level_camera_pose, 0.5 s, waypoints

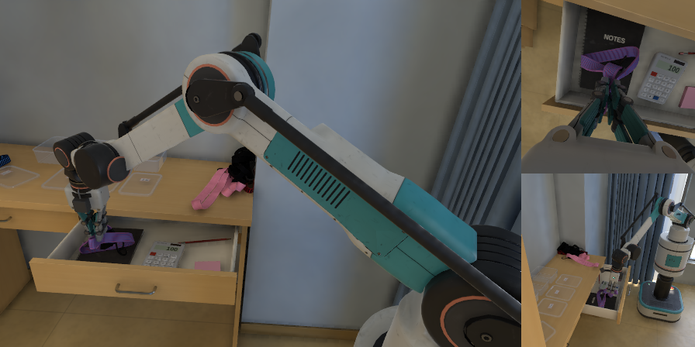R -393 576 738, 0 99 14, 100 0 1, 6. Camera 1341, 4 44 90, 100 -9 0
R402644434500599514600500501006

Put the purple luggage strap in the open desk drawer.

R402661429500599514600500501004
